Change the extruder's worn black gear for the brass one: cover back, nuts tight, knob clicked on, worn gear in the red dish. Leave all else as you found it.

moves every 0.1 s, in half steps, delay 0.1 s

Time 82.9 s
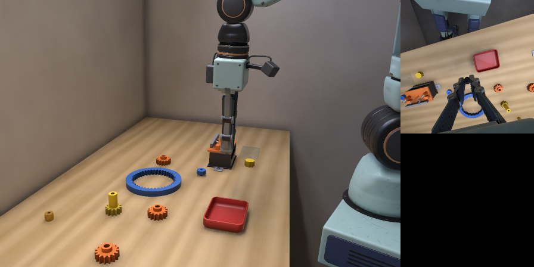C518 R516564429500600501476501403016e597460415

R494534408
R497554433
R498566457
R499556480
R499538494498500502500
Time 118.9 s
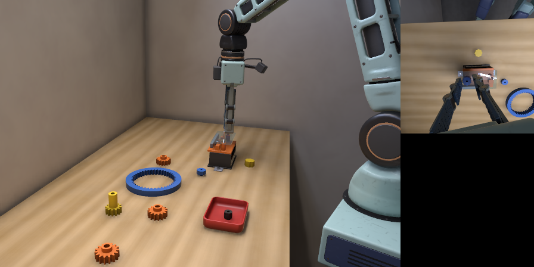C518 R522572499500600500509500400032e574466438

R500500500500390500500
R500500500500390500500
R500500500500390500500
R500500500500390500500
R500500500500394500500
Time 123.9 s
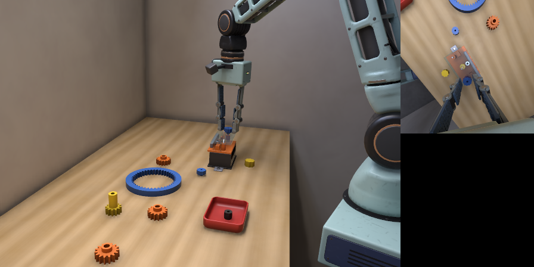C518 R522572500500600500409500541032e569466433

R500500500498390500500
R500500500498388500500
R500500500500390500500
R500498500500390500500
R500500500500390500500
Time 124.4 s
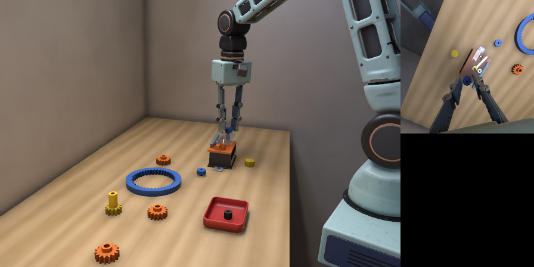C518 R522572499500600500419500442033e571466436

R500500500500388500500
R500500500500390500500
R500500500500390500500
R500500500500390500500
R500500500500390498500
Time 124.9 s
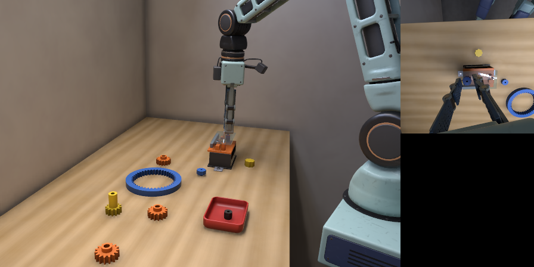C518 R522572499500600500519500402032e574466438

R500500500500388498500
R500500500498388500500
R500500500498390500500
R500500500500390500500
R500500500500394500500
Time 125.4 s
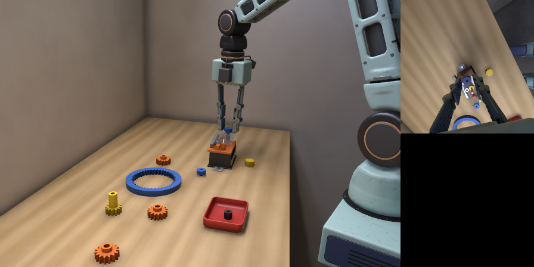C518 R522572499500600500591500459032e576466439

R500500500500414500500
R500500500500440500468
R500500500500468500500
R500500500500494500500
R500500500500542500500
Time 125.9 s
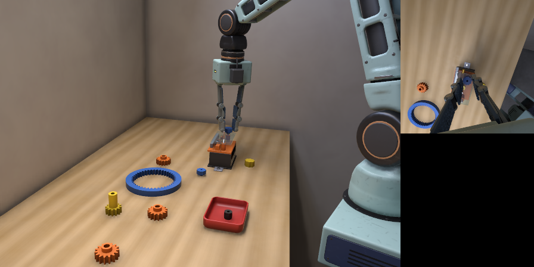C518 R522572499500600500597500526024e577466440

R500500500500586500500
R500500500500606500500
R500500500500612500500
R500500500500612500500
R500500500502610500500
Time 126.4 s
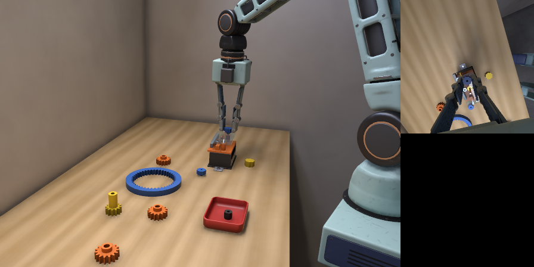C518 R522572499500600500584500445023e575466439

R500500500502610500500
R502500500500610500500
R502500500500612502500
R502500500502612500500
R502502500502610500500
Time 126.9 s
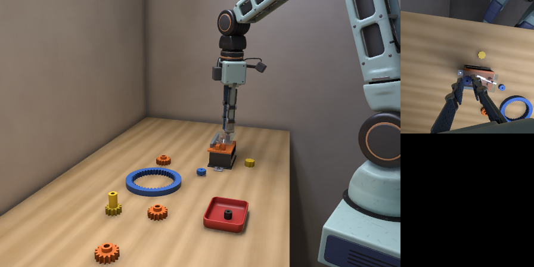C518 R522572500500600500495500400023e573466437

R502502498500610500500
R502502498500610500500
R500502498500610500500
R500502498500610498500
R500502498500612498500
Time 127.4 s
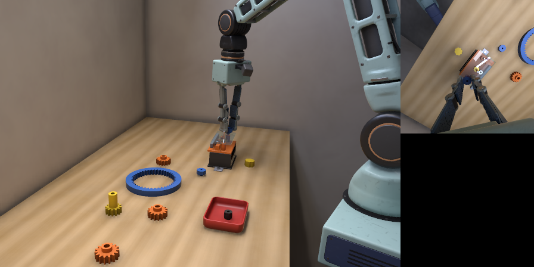C518 R522572500500600500411500454023e571466436

R500502498500610500500
R500502498500610500500e486502488
R500502498500612498500
R500502498500610500500
R500502498500610500500
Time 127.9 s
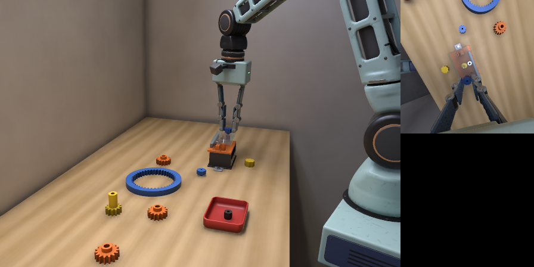C518 R522572500500600500411500546023e568466434

R498502498500610500500
R498502498500610500500
R498502498500612500500
R498502498500610500500
R498502500500602500500
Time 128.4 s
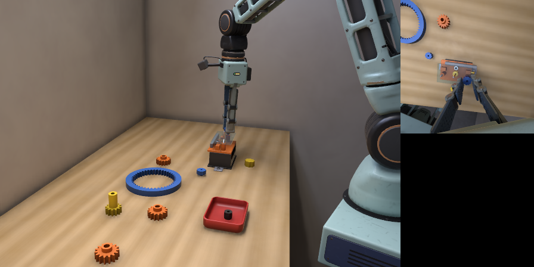C518 R523572500500600500494500600023e566467431

R498502500500564500500
R498502500500522500500
hold
hold
R498502500498480500510
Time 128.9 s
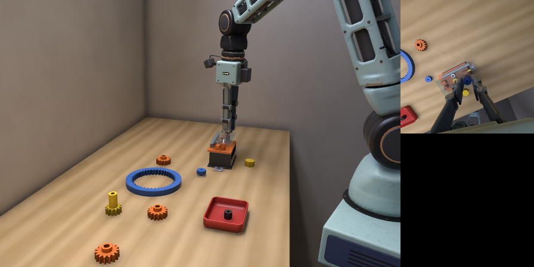C518 R522572500500600500542500591023e564467430

R498502500498458500509
R498502500500428500500
R502500502500404500500
R502498500500392500500
R500498500500390502500
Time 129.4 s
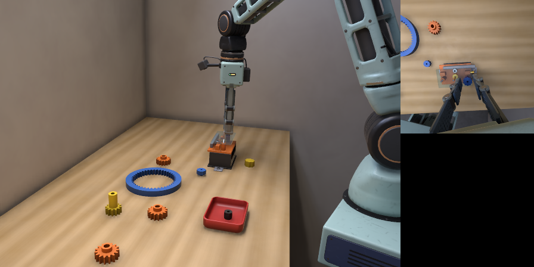C518 R522572500500600500493500600033e565467431

R500500500500392500500
R500500500500392500500
R498500500498390500500
R500500500498392500500
R500500500500392500500
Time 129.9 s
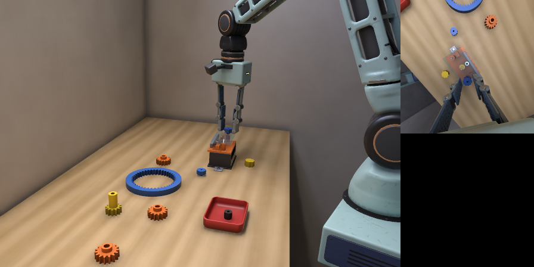C518 R522572500500600500410500545033e569466434

R500500500500390500500
R500500500500388500500
R500500500500390500500
R500498500500392500500
R500500500500392500500
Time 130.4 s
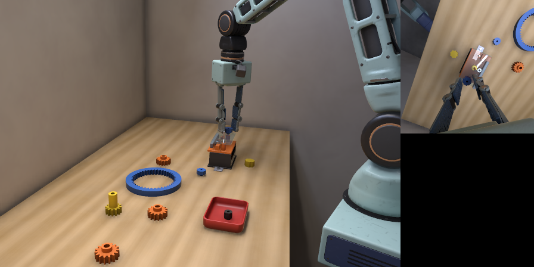C518 R522572499500600500422500438033e572466436

R500500500500390500500
R500500500500390500500
R500500500500390498500
R500500500500392498500
R500500500498392500500
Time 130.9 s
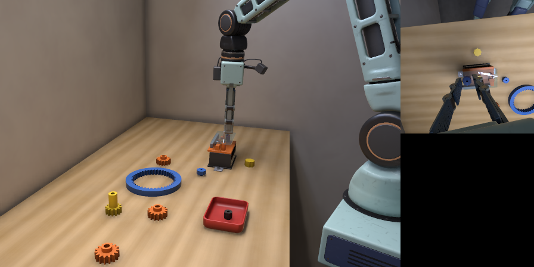C518 R522572499500600500504500400033e574466437

R500500500498390500500
R500500500500390500500
R500500500500390500500
R500500500500392500500
R500500500500396500500
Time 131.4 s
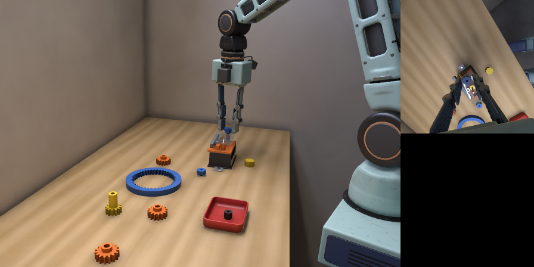C518 R522572499500600500588500452032e576466439

R500500500500418500500
R500500500500444500468
R500500500500470500500
R500500500500494500500
R500500500500536500500
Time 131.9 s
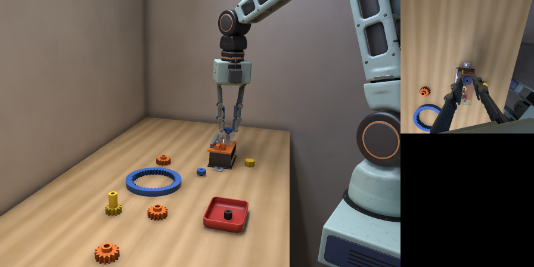C518 R522572499500600500599500515024e577466440

R500500500500576500500
R500500500500598500500
R500500500500608500500
R500500500500610500500
R500500500500610500500
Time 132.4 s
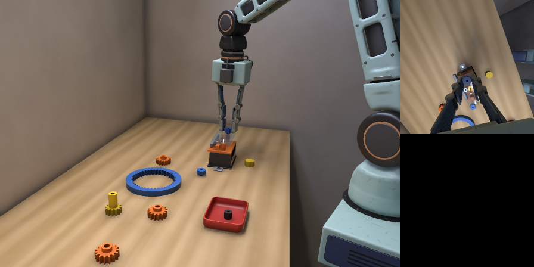C518 R522572499500600500581500441023e575466439

R500500500502612500500
R500500500502610500500
R502500500500610500500
R502500500500610500500
R502500500502610500500
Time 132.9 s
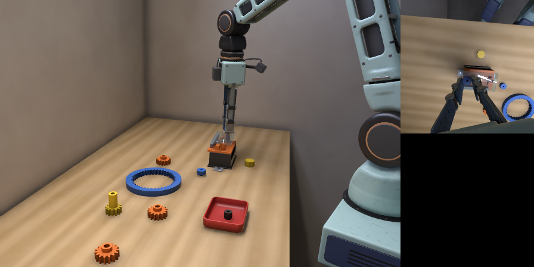C518 R522572500500600500500500400023e574466438

R502500498502612500500
R502500498502610500500
R500502498500610500500
R500502498500610500500e486502488
R500502498500610500500
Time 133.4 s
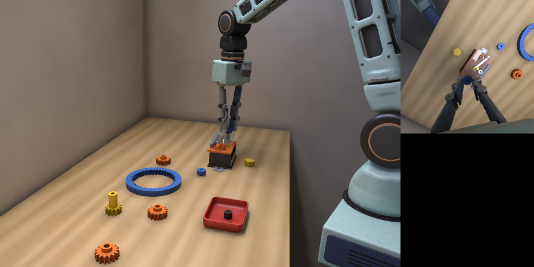C518 R522572500500600500413500450023e572466436

R500502498500610500500
R500502498500610500500
R500502498500612500500
R500502498500612500500
R500502500500612500500
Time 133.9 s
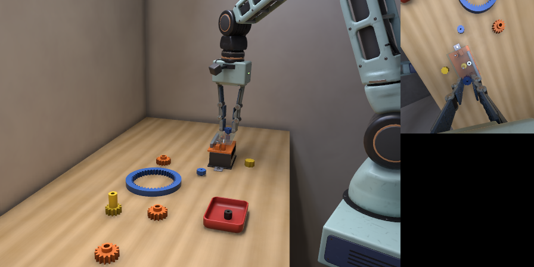C518 R522572500500600500419500558023e568466433

R500502500500612500500
R500502500500614500500
R502502500500614500500
R502502500500608500500
R500502500500594500500
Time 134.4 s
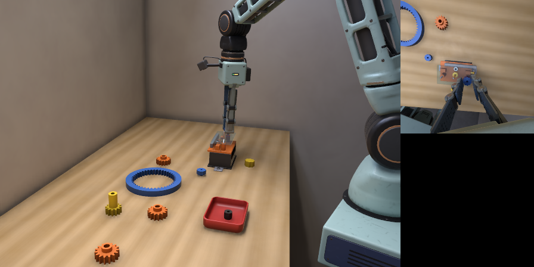C518 R522572500500600500498500600024e566467431

R500502500500560500500
R500502500500522500500
hold
hold
R500500500500502500510
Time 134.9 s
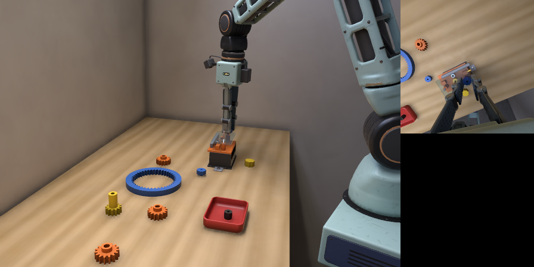C518 R522572500500600500541500591023e564467430

R500498500500500500508
R500496500
R500490500
R500478500
R498470498500496500505
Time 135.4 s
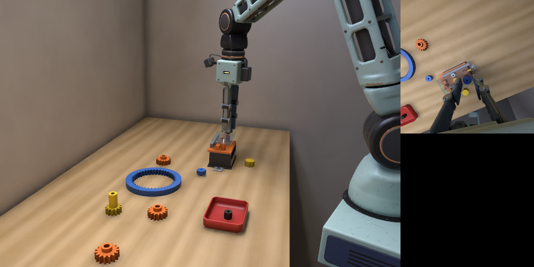C518 R523570500500600500541500591032e565467429

R492472487500474500500
R482480471500446500500
R472488456500422498500
R467494445500406498500
R464498439498402500500
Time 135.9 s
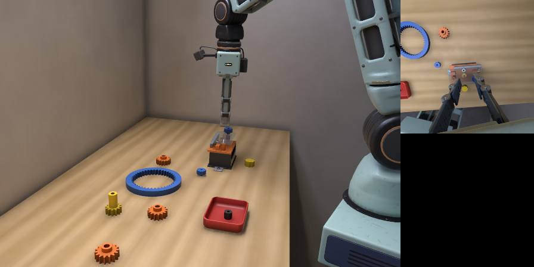C518 R517565491500600501487500599037e570465427

R464500437498400500500
R464502437498400500500
R464504439500400500500
R465516443500400500500
R469532447498400500500
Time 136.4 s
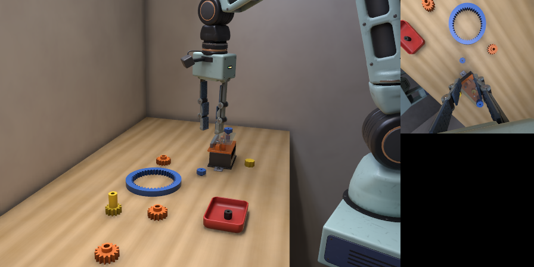C518 R507567474500600501412500547037e572464424

R475548460498400500500
R483558474498400502500
R492554487498400500500
R499542496500404500500
R500530498500420502500
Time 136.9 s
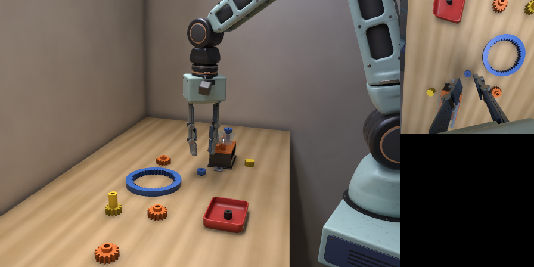C518 R503579467501600500406501465037e568465425

R500520500498442502500
R500510500500470500500
hold
R500498500
hold
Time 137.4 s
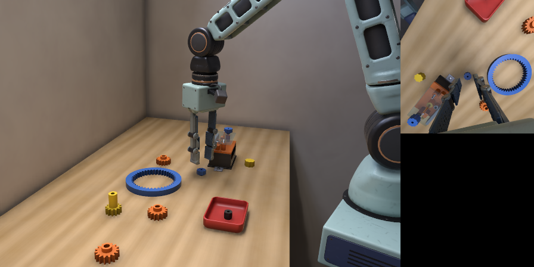C518 R503583467500600500425500434037e567466427

hold
hold
R500520498
R499538496
R498536498
R500524498
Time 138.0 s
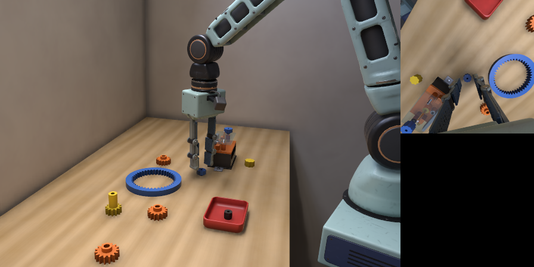C518 R503588467500600500425500434037e565467428

R500516500
R500510500500500500463
R500506500
hold
hold
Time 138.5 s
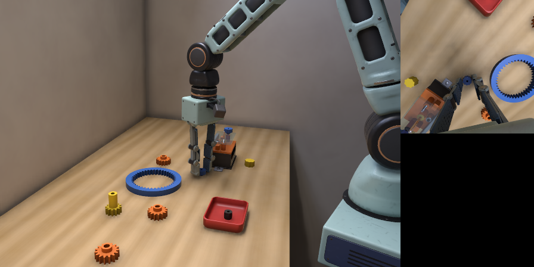C518 R503591467500600500425500434025e562468429

hold
hold
hold
R500490500
R500480500
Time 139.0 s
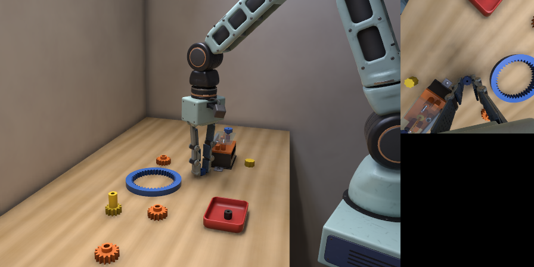C518 R503591466500600500425500434024e563467428

R500470500
R500464500498494500500
R500456500498472500500
R500450502500444500500
R503448505500418500500
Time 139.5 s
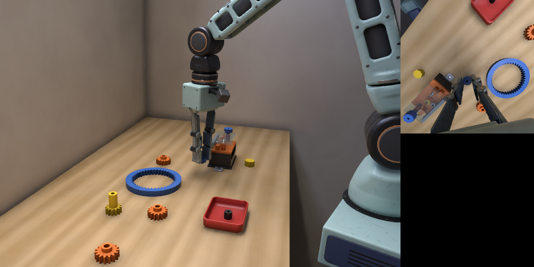C518 R503581466500600500435500424024e567466427

R509450507500402498500
R516456512500396498500
R524460517500394498500
R533470523500394500500
R537478527500394500500
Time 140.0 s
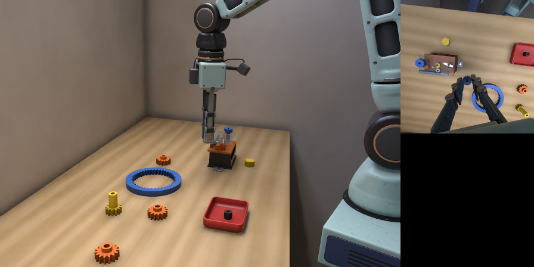C518 R507569470500600500523500403024e575463426

R537488527500394498500
R535494527500396498500
R529498524500396498500
R524500517500396498500
R516504512500394498500
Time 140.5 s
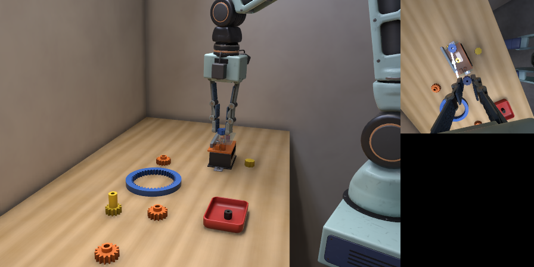C518 R517566477500600500597500475024e581462426

R513504510500398500500
R509504507500416500500
R506504503500438500500
R502504502500468500500
hold
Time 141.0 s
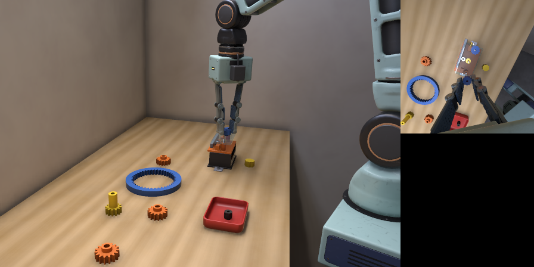C518 R519567479500600500592500540024e582462427

hold
R500500500500500500500
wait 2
R495506507
R492510517
R494512515
R497510506
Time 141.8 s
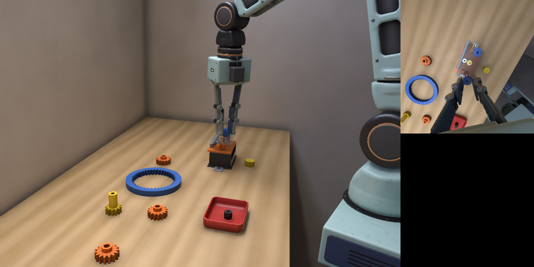C518 R518569481500600500591500541024e580462428

R500508500
R500508500
R500510500
R500510500500506500500
R500506500500544500500
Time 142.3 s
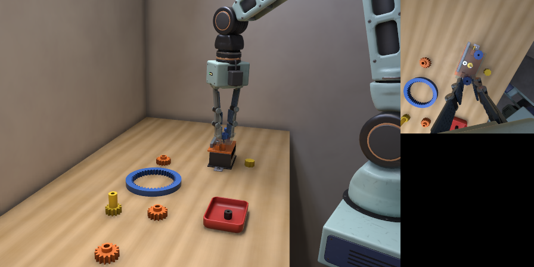C518 R518571481500600500591500541024e579463430

R500502500500588500500
R500504500500608500500
R500504500500610500500
R500504500500612500500
R500504500500612500500
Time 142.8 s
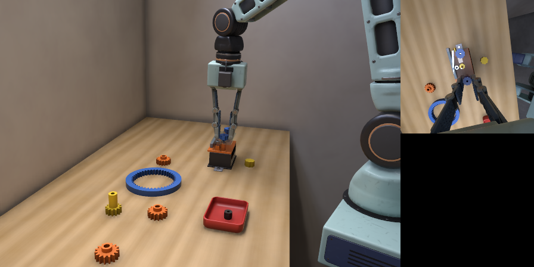C518 R518572481500600500591500459024e578463429

R500504500500612500500
R500504500500612502500
R500504500502614500500e493500489
R500504500502614500500
R500504500502612500500
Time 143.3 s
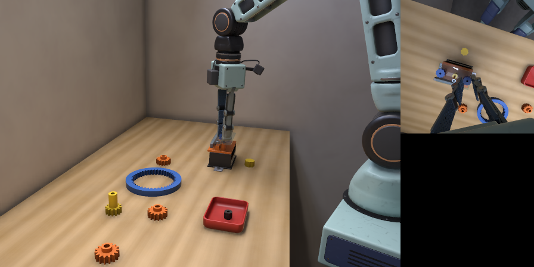C518 R518572482500600500510500401024e576463428

R500504500502612500500
R500504500502610500500
R500504500500612500500
R500504498500612500500
R500504498502612500500
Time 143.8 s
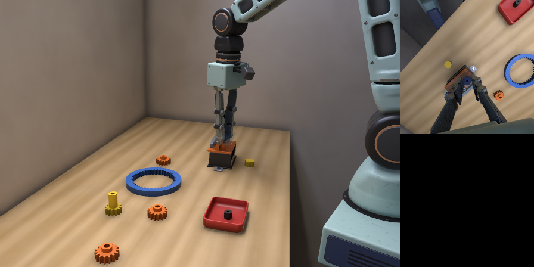C518 R518572482500600500426500433024e575463427

R500504498500614500500
R500504500500614500500
R500504500500612500500
R500504500500612500500
R500504500500612500500
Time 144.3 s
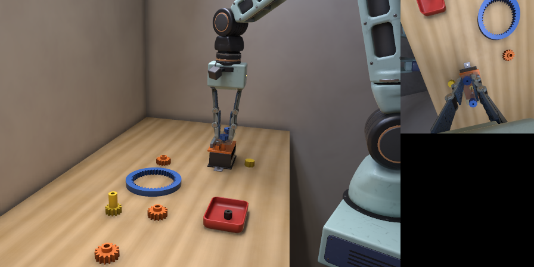C518 R518572482500600500409500541024e575463426

R500504498500612500500
R500504500500612500500
R500504500500612500500e487502490
R500504500500612500500
R500504500500602500500
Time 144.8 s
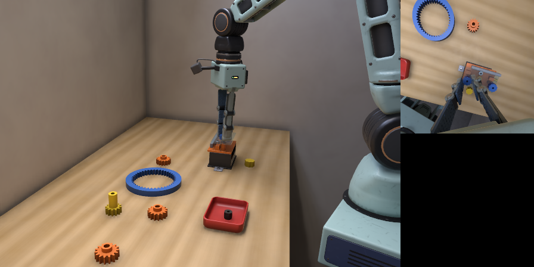C518 R518572482500600500489500599024e573464424

R500504500500564500500
hold
R500504500500504500500
hold
R500504500500498500510
